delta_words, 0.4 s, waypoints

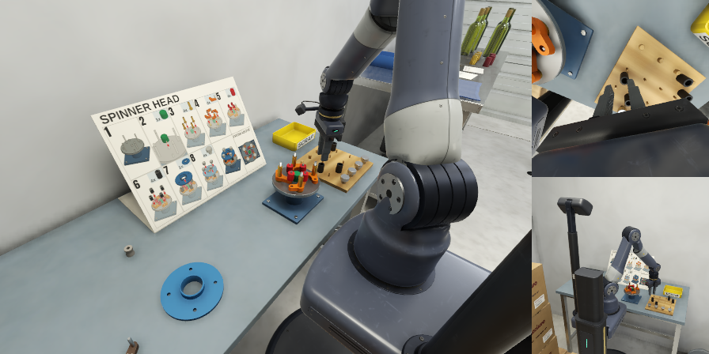R 190 429 704, 0 100 0, -13 0 99, 27. Base. Camera 1314, 2 60 80, 100 -3 0

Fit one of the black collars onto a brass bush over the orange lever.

R right 4 down 46 away 9 cw 2 B500500500
